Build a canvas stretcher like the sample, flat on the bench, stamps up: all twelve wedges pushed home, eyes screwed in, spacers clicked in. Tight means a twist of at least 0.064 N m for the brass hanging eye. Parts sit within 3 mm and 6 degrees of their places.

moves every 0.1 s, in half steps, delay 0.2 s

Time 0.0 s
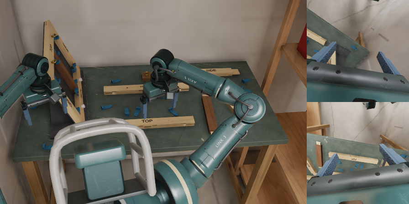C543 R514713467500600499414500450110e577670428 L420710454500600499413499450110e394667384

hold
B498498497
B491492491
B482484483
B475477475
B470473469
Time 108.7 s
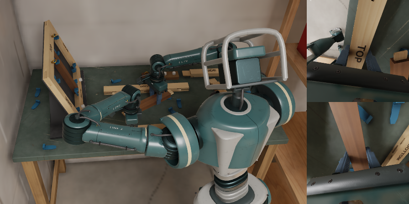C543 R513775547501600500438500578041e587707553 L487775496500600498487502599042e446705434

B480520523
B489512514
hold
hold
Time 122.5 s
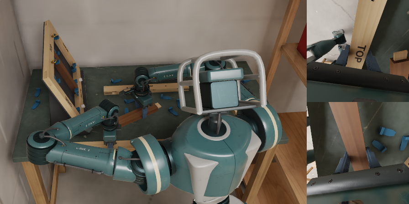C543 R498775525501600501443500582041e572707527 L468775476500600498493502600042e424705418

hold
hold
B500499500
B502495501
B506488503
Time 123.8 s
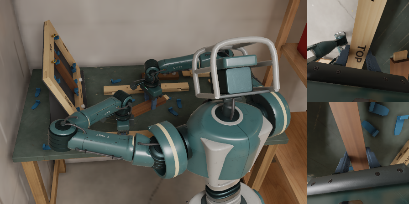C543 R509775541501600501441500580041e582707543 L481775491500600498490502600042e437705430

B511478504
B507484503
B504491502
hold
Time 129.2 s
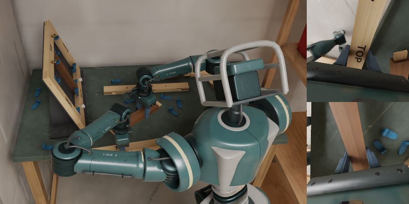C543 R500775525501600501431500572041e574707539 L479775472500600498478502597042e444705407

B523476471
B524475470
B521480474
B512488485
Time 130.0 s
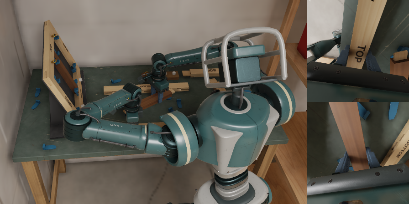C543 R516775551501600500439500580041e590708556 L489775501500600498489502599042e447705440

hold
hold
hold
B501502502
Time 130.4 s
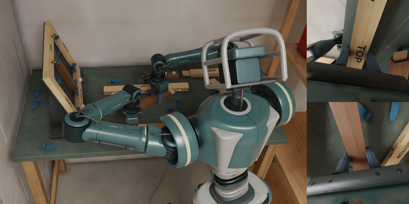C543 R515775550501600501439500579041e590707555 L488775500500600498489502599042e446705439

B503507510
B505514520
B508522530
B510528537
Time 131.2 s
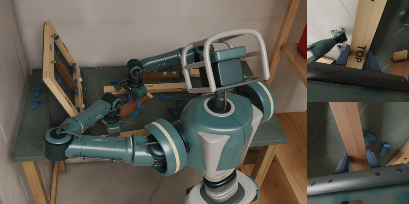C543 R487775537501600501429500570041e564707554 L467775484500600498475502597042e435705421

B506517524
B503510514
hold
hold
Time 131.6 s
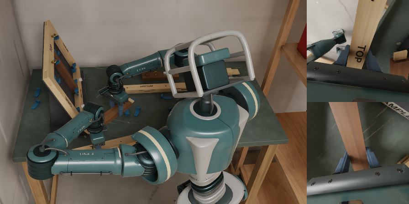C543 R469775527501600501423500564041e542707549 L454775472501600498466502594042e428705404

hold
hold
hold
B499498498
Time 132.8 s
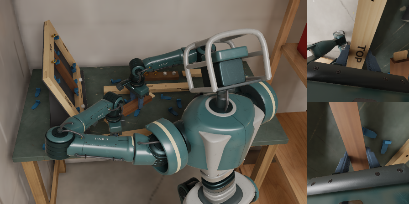C543 R496775542501600501432500573041e566707554 L474775489500600498479502598042e436705422

B493483476
B496490486
hold
hold
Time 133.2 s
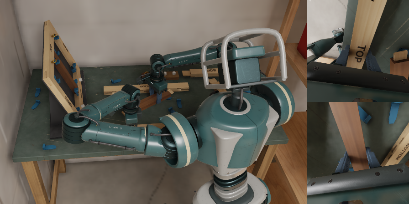C543 R515775550501600501439500579041e588707556 L488775499500600498488502599042e446705438

hold
hold
hold
hold
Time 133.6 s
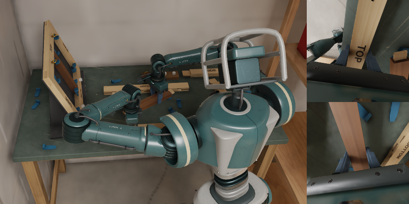C543 R515775550501600501439500579041e590707555 L488775499500600498489502599042e446705439

hold
B501502502
B503507510
B505515520
B508522530
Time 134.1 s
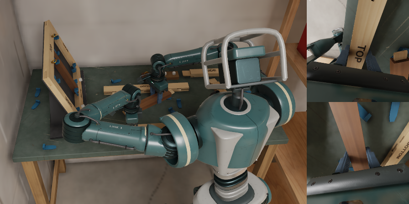C543 R514775549501600501439500579041e589707555 L488775499500600498488502599042e446705439

B510528538
B510530542
B510531543
B510528539
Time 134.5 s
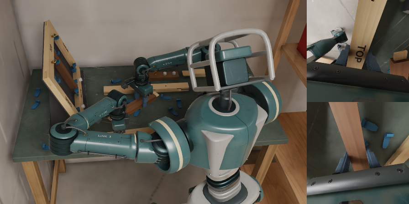C543 R494775541501600501431500573041e571707555 L472775488500600498478502598042e438705426

B509523532
B506516523
B503509513
hold
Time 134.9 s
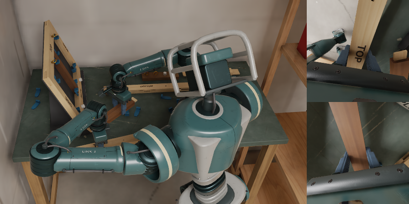C543 R472775529501600501424500565041e545707550 L456775474501600498468502595042e429705407

hold
hold
hold
hold
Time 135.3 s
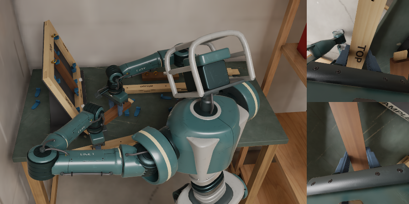C543 R470775527501600501423500564041e541707549 L455775472500600498466502594042e428705403

B499498497
B497492489
B494485478
B491478468
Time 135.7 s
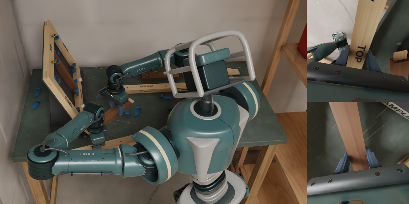C543 R471775528501600501423500564041e541707550 L455775473501600498467502594042e428705404

B488472461
B487470458
B487471459
B488473462
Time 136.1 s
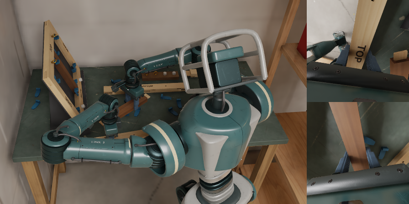C543 R491775539501600501430500572041e560707553 L470775486500600498477502597042e434705419

B490478469
B493485478
B497493490
hold
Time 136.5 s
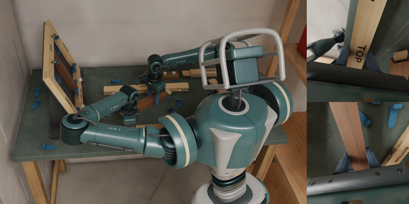C543 R514775549501600501438500579041e586707555 L487775498500600498488502599042e445705436

hold
hold
hold
hold
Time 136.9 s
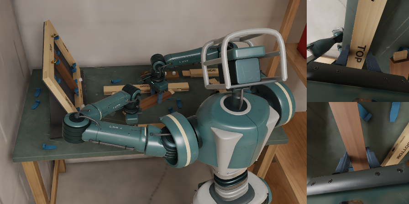C543 R515775549501600501439500579041e589707555 L488775499500600498488502599042e446705439

B501503504
B504509513
B506517524
B509524533
B510529539
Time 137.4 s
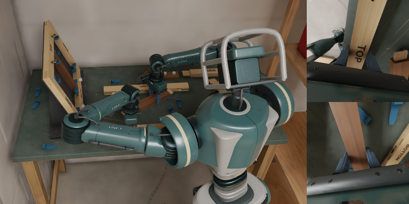C543 R512775548501600501438500578041e586707555 L486775498500600498487502599042e445705436

B511531542
B511530541
B510527537
B508522531
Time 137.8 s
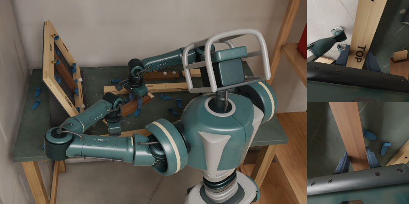C543 R488775538501600501429500571041e561707553 L468775484500600498475502597042e434705419

B505514521
B502506510
hold
hold
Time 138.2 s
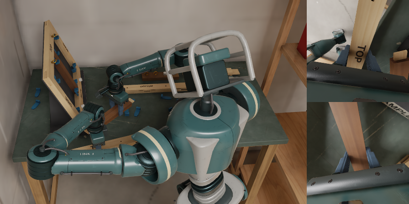C543 R470775528501600501423500564041e541707549 L455775473501600498467502594042e428705403

hold
hold
hold
B499497495
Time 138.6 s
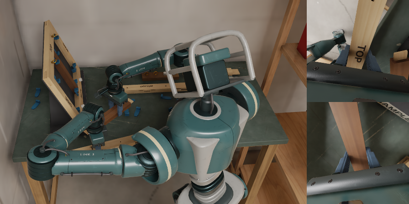C543 R469775527501600501423500563041e540707549 L455775472500600498466502594042e428705403

B496490486
B492482476
B489476467
B488472461
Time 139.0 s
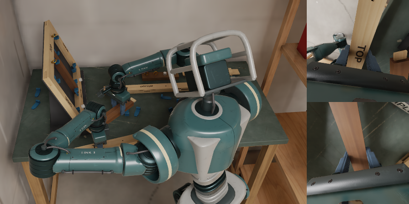C543 R474775530501600501424500565041e544707550 L458775475501600498469502595042e429705406

B487470458
B487471458
B488474463
B491480471
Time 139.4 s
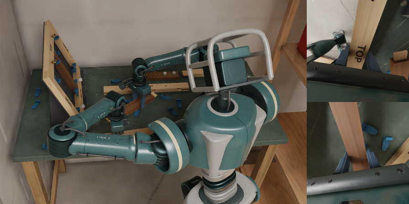C543 R499775543501600501433500574041e569707554 L476775491500600498480502598042e438705424

B494487481
B498494492
hold
hold
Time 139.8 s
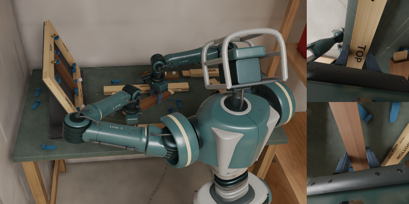C543 R515775549501600501439500579041e589707555 L488775499500600498488502599042e446705438

hold
hold
hold
hold
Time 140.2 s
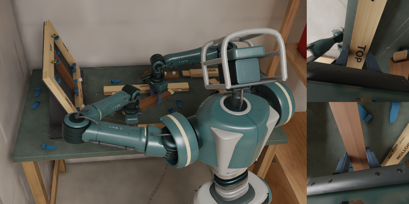C543 R515775549501600501439500579041e589707555 L488775499500600498488502599042e446705438

hold
B501504505
B504511515
B507519526
B509525534
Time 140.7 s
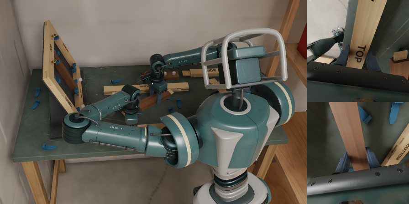C543 R514775549501600501438500579041e588707555 L488775498500600498487502599042e446705437

B511530539
B511531542
B510529540
B509526535
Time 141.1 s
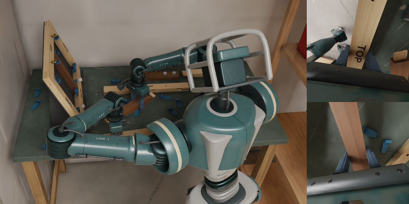C543 R490775539501600501430500571041e566707554 L469775485500600498476502597042e437705423

B507521527
B505513518
hold
hold
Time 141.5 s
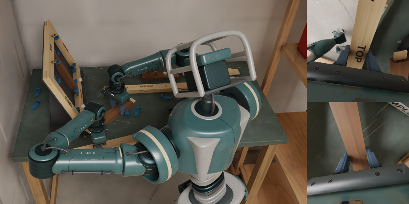C543 R470775527501600501423500564041e543707550 L455775472501600498467502594042e428705405

hold
hold
hold
hold
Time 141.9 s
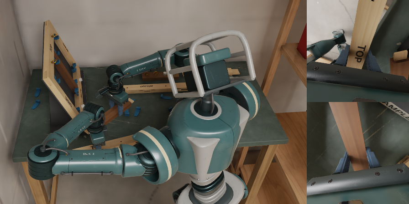C543 R470775527501600501423500564041e541707549 L455775472500600498466502594042e428705403

hold
B499498497
B497492489
B493485479
B490477469
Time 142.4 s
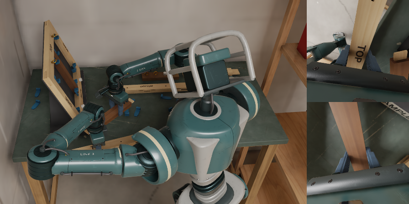C543 R471775528501600501423500564041e541707550 L455775473501600498467502594042e428705404

B488472462
B487470458
B487471458
B488474463
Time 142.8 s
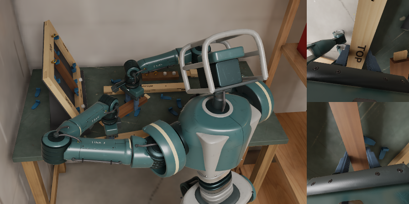C543 R487775537501600501429500570041e560707553 L468775484500600498475502597042e434705418

B490478470
B493485479
B497493489
hold
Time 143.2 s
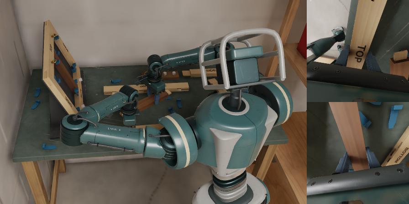C543 R513775548501600501438500579041e585707555 L487775498500600498487502599042e445705436

hold
hold
hold
hold
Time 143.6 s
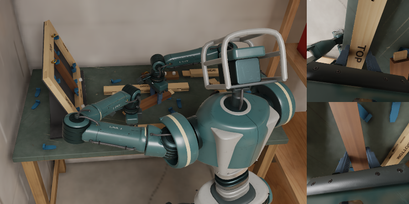C543 R515775549501600501439500579041e589707555 L488775499500600498488502599042e446705438

B501503504
B504509513
B507517523
B509524532
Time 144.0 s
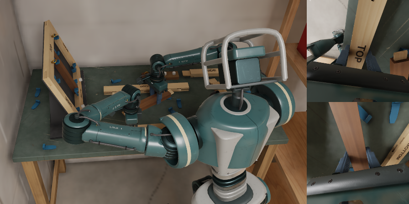C543 R513775549501600501438500579041e588707555 L487775498500600498487502599042e446705438

B510529538
B511531541
B511530540
B510527537
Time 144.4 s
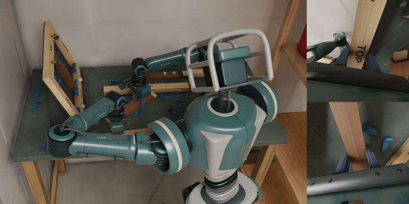C543 R495775541501600501432500573041e568707554 L473775488500600498479502598042e437705424

B508521529
B505514520
B502506509
hold
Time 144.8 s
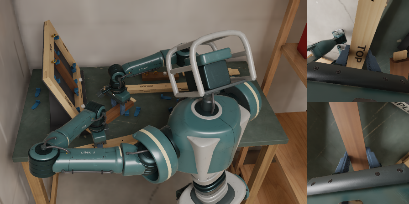C543 R471775528501600501423500564041e544707550 L455775473501600498467502594042e428705406

hold
hold
hold
hold
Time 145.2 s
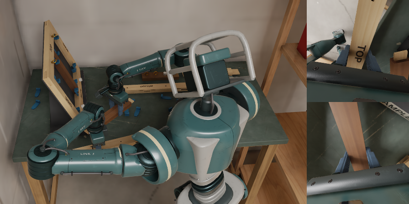C543 R470775527501600501423500564041e541707549 L455775472500600498466502594042e428705404

B499497495
B496490486
B492482476
B489475467
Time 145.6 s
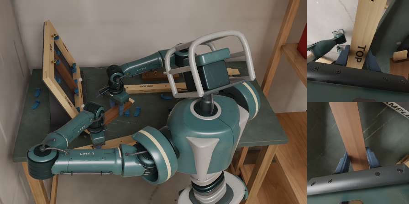C543 R471775528501600501424500564041e542707550 L456775473501600498467502595042e428705405

B487471461
B486470458
B487472460
B488475464
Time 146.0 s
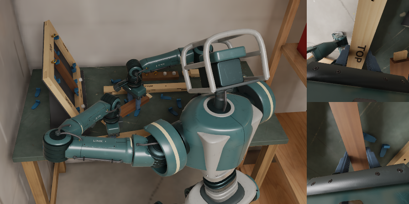C543 R493775540501600501431500572041e563707553 L472775487500600498478502597042e435705420

B491480472
B494487482
hold
hold
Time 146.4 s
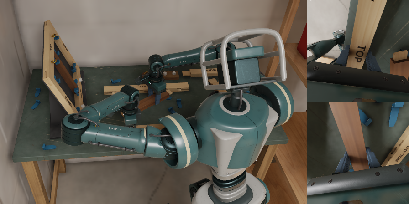C543 R514775549501600501438500579041e587707555 L488775498500600498487502599042e445705436

hold
hold
hold
hold
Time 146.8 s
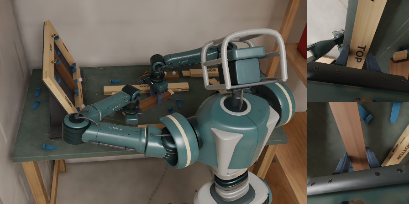C543 R515775549501600501439500579041e589707555 L488775498500600498488502599042e446705438

hold
B500501501
B502504506
B505511515
B508519526
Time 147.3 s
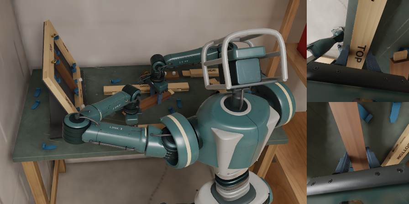C543 R515775549501600501439500579041e589707555 L488775498500600498488502599042e446705438

B509526534
B511530539
B511531541
B511529539
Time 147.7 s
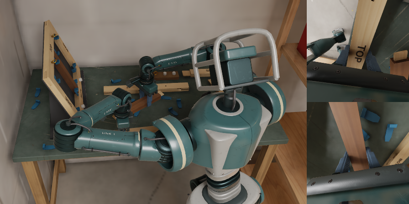C543 R500775543501600501433500574041e573707554 L477775491500600498481502598042e439705427

B510526535
B508520526
B504512516
B501504507
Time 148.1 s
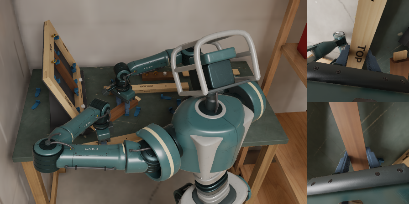C543 R475775530501600501425500566041e547707551 L458775476501600498469502595042e429705408

hold
hold
hold
hold
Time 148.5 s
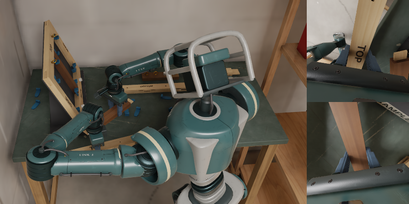C543 R469775527501600501423500564041e540707549 L454775472500600498466502594042e427705403

B500499499
B498495493
B495488484
B491481473
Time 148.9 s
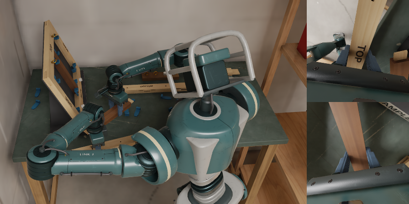C543 R470775527501600501423500564041e541707549 L455775472500600498466502594042e428705404

B488475465
B486471461
B486470460
B487471461
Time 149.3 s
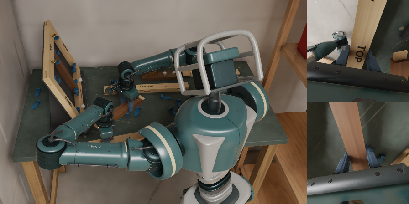C543 R484775535501600501428500569041e557707552 L465775482500600498474502596042e433705416

B489475466
B492481474
B495489485
hold
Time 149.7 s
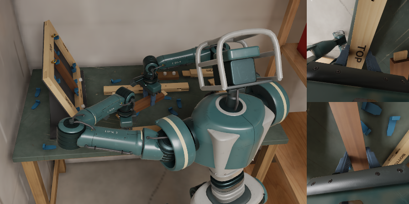C543 R509775547501600501437500577041e583707555 L484775496500600498485502599042e444705434

hold
hold
hold
hold
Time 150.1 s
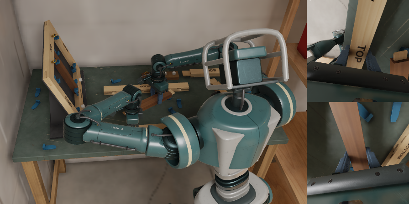C543 R515775549501600501439500579041e589707555 L488775498500600498488502599042e447705437

hold
hold
R519498518500508500500
R541498539500518500500
